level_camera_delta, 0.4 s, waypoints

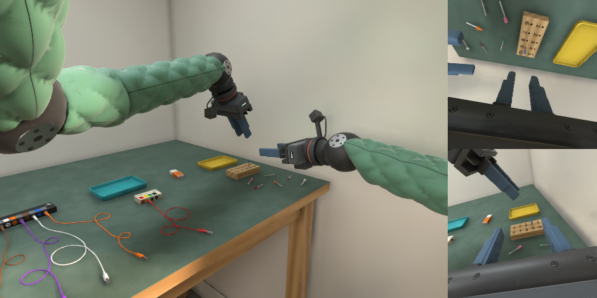R 133 224 787, -64 18 75, 76 0 65, 65. L 55 192 863, 38 87 32, -65 0 76, 25. Camera 327, 0 27 96, 100 1 0

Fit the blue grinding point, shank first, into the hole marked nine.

R500500500 L499490498500500500500
